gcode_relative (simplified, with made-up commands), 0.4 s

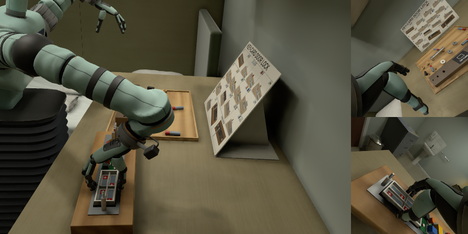R 415 -606 881, -1 1 -100, -100 6 1, 47, tips 13 9 105, 21 69 105, 6 69 105. L 384 130 1084, 0 0 -100, -100 0 0, 81, tips 13 10 103, 18 -89 104, 3 -90 105. Base. Camera 474 -1218 1327, 13 90 -41, 99 -12 5

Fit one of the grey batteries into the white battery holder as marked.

T1 G91 G1 X0.8 Y-0.1 Z5.7 A0.0 B0.0 C0.0 S49.2
T1 M100 (thumb) -0.8 1.3 0.0
T1 M100 (index) -1.0 -0.7 0.0
